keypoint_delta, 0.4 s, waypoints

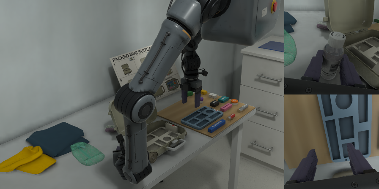R 209 785 1614, 1 100 0, 73 0 -69, 64. L -101 825 1275, -10 27 96, 99 0 11, 37. Base. Camera 877, -1 41 91, 100 4 0

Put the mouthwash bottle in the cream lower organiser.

R567507603502500496496500502 L500500500491500499510500501 B500500500
